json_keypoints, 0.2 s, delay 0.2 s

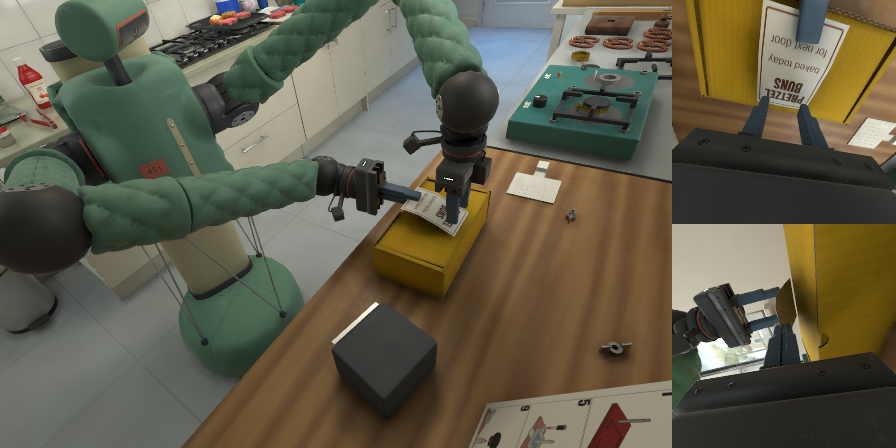R 730 325 935, 90 42 -7, -7 -3 -100, 0. L 815 351 938, 0 0 -100, -31 95 0, 40. Base. Camera 1136 -98 1402, -65 38 -66, 60 78 -15
{"right": {"points": [621.9, 274.0, 944.1, 730.9, 325.2, 945.3, 729.5, 324.6, 925.1]}, "left": {"points": [814.6, 350.3, 1057.9, 805.7, 379.4, 938.0, 824.4, 322.0, 937.9]}, "base": [0.0, 0.0, 0.000]}

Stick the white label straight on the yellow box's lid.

{"right": {"points": [621.2, 274.7, 929.0, 730.1, 326.8, 936.0, 728.3, 326.0, 905.8]}, "left": {"points": [811.6, 351.5, 1029.2, 802.7, 380.4, 909.2, 821.4, 323.0, 909.2]}, "base": [0.0, -0.1, 0.000]}
